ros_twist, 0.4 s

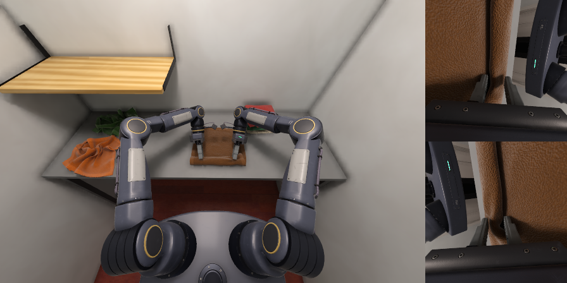R 444 -115 832, -71 17 -68, 69 -3 -73, 28. L 446 60 833, -72 -10 -68, -69 3 72, 30. Base. Head 0 52. Camera 49 0 1467, 61 0 -79, 0 -100 0

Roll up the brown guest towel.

right_twist: {linear: {x: 0.028, y: 0.001, z: 0.006}, angular: {x: 0.00, y: -0.17, z: 0.00}}
right_gripper: {position: 0.030}
left_twist: {linear: {x: 0.028, y: 0.000, z: 0.005}, angular: {x: -0.02, y: -0.16, z: 0.00}}
left_gripper: {position: 0.030}
cmd_vel: {linear: {x: 0.000, y: 0.000}, angular: {z: 0.000}}
head: {pan: 0.00, tilt: 0.00}
